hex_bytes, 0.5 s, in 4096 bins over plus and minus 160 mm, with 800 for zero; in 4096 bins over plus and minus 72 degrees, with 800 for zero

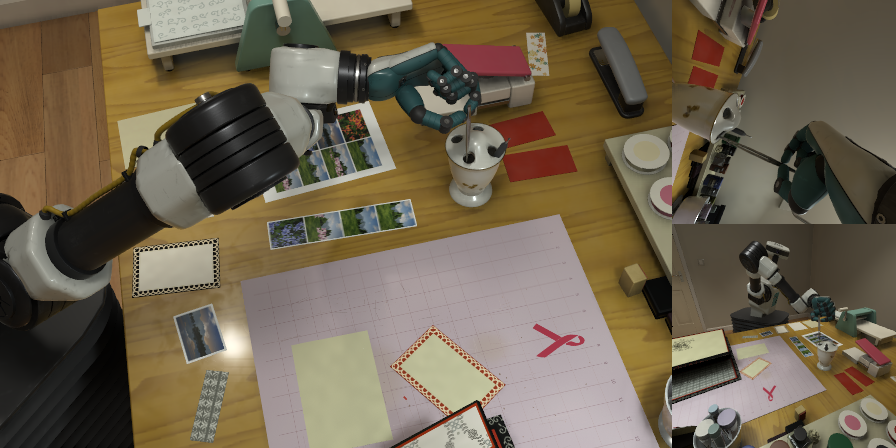R 120 846 720, 74 21 -64, 68 -17 72, 0, tips 17 37 106, 19 53 107, 6 44 67, -10 42 59, -22 40 54. Camera 1055, -5 83 56, 100 6 0

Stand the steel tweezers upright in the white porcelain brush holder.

8527FF813800800800FF6800800800800800800800800800800800800800800800
